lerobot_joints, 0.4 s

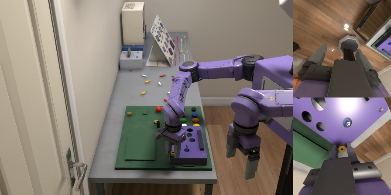R joints 76 41 95 101 -67 -106 -118, 496 -143 77, 0 0 -100, -52 85 0, 32. L joints 162 42 30 112 -18 -93 65, 439 242 307, 0 0 -100, 0 -100 0, 94. Torso joints 745. Base. Camera 939 897 982, -27 -83 -49, -95 32 -2
{"right_j1.pos": 76.0, "right_j2.pos": 41.3, "right_j3.pos": 94.8, "right_j4.pos": 100.7, "right_j5.pos": -67.3, "right_j6.pos": -106.2, "right_j7.pos": -118.5, "right_grip.pos": 34, "left_j1.pos": 162.1, "left_j2.pos": 41.7, "left_j3.pos": 30.3, "left_j4.pos": 111.8, "left_j5.pos": -18.2, "left_j6.pos": -92.7, "left_j7.pos": 65.3, "left_grip.pos": 100, "t1.pos": 744.6, "forward.pos": 0.0, "left.pos": 0.0, "turn_left.pos": 0.0}

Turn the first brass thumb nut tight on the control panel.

{"right_j1.pos": 80.7, "right_j2.pos": 41.4, "right_j3.pos": 89.2, "right_j4.pos": 100.7, "right_j5.pos": -66.5, "right_j6.pos": -101.8, "right_j7.pos": -67.4, "right_grip.pos": 0, "left_j1.pos": 162.0, "left_j2.pos": 41.7, "left_j3.pos": 30.3, "left_j4.pos": 111.8, "left_j5.pos": -18.3, "left_j6.pos": -92.6, "left_j7.pos": 65.3, "left_grip.pos": 100, "t1.pos": 744.7, "forward.pos": -0.2, "left.pos": 0.0, "turn_left.pos": 0.0}
